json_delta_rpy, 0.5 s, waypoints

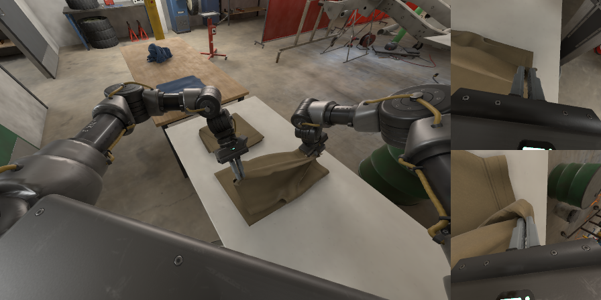R 643 -281 105, 27 -52 -81, 66 -51 55, 4. L 396 36 170, -49 -50 -71, -70 71 -1, 8. Base. Head 15 52. Camera 123 19 666, 59 16 -79, 26 -97 0

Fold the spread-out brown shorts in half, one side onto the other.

{"right": {"position": {"x": 18.9, "y": 14.9, "z": -26.2}, "rotation": {"roll": -3.3, "pitch": 2.3, "yaw": 0.4}, "grip": 0.00}, "left": {"position": {"x": 34.2, "y": 38.9, "z": -43.2}, "rotation": {"roll": -3.2, "pitch": 3.6, "yaw": 0.0}, "grip": 0.05}}
